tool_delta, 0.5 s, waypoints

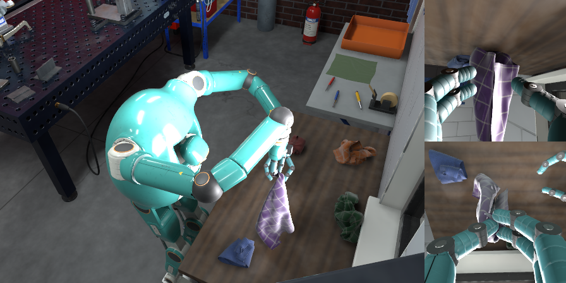R 175 957 826, 1 100 0, 42 0 91, 0, tips 0 -5 142, 12 5 144, -12 8 145. L 219 1166 966, -13 60 -79, 99 -1 -17, 40, tips 0 28 144, 12 -30 146, -12 -30 146. Base. Camera 2078, -3 70 71, 100 4 0

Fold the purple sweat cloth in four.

R500500500500500500501t500515491i500489495m500485493 L485491527489493491492t500497501i500504500m500504500 B500500500
